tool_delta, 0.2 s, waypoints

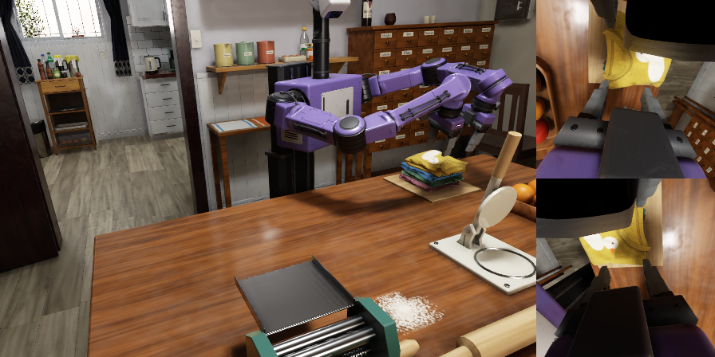R 543 365 1185, 1 95 32, 36 30 -89, 60. L 640 366 1224, -23 95 23, -35 -30 89, 60. Base. Camera 531, -2 35 93, 100 5 0

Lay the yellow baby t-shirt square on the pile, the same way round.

R496482476492500499500 L499519475508500501500 B500500500
